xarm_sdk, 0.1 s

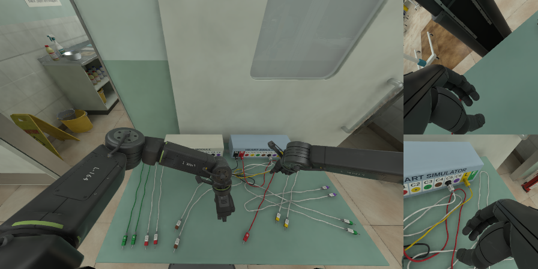R 433 -311 173, 1 30 -95, 48 -84 -26, 19, tips 12 23 105, 20 55 105, 5 55 106, -8 34 55, -18 33 49. L 300 -73 107, 16 -7 -98, 98 13 15, 19, tips 12 -23 104, 20 -55 105, 5 -55 106, -8 -34 55, -18 -33 50. Base. Camera 135 -2 694, 70 1 -71, 1 -100 0
right.set_servo_cartesian([433.4, -311.2, 172.6, -164.9, -8.7, 27.7])
right.set_gripper_position(204)
right.move_thumb(12.3, 23.2, 104.6)
right.move_index(19.6, 55.1, 105.3)
right.move_middle(5.5, 55.3, 105.6)
right.move_ring(-8.4, 33.6, 55.2)
right.move_little(-18.3, 33.4, 49.4)
left.set_servo_cartesian([300.1, -72.6, 106.9, 171.2, 5.2, 96.9])
left.set_gripper_position(200)
left.move_thumb(12.3, -23.5, 104.2)
left.move_index(20.1, -54.7, 105.1)
left.move_middle(5.4, -55.3, 105.6)
left.move_ring(-8.2, -34.0, 55.3)
left.move_little(-17.6, -32.6, 50.1)
base.move(0.0, 0.0, 0.0)

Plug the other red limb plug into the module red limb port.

right.set_servo_cartesian([433.4, -311.1, 172.5, -164.9, -8.7, 27.7])
right.set_gripper_position(206)
right.move_thumb(12.1, 22.7, 104.4)
right.move_middle(5.5, 55.8, 105.7)
right.move_ring(-8.4, 34.0, 55.0)
right.move_little(-18.0, 33.4, 48.8)
left.set_servo_cartesian([287.4, -107.9, 101.1, 174.8, 2.8, 109.1])
left.set_gripper_position(205)
left.move_thumb(12.0, -23.6, 104.5)
left.move_index(19.8, -55.0, 105.5)
left.move_little(-17.8, -32.9, 49.8)
base.move(0.1, 0.0, 0.0)
